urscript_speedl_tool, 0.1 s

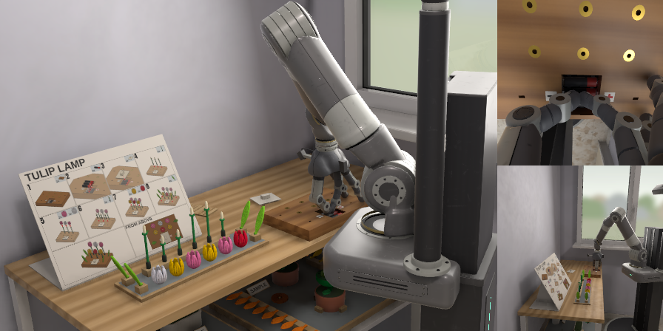R 183 761 1788, 3 100 4, 74 -5 67, 0, tips 0 -11 173, 30 99 175, 0 6 177, -30 104 173. Base. Camera 1608, -2 33 94, 100 6 0

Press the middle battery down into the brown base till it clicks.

speedl(in_tool([0.000, 0.005, -0.061, 0.00, 0.00, 0.00]), a=5)
rq_move(255)
set_thumb([0.000, 0.000, 0.000])
set_index([0.000, -0.010, 0.005])
set_middle([0.000, 0.000, 0.000])
set_ring([0.000, -0.032, 0.011])
set_base([0.000, 0.000, 0.00])
